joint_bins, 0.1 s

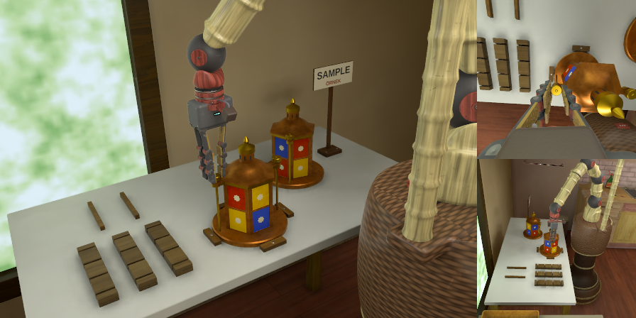R joints -39 9 35 97 0 39 34, 434 330 968, 1 0 -100, 9 -100 0, 22. Torso joints 254. Base. Camera -402 743 1444, 78 -45 -43, -52 -86 -5

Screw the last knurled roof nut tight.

128 128 128 128 128 128 170 31 128 128 128 128
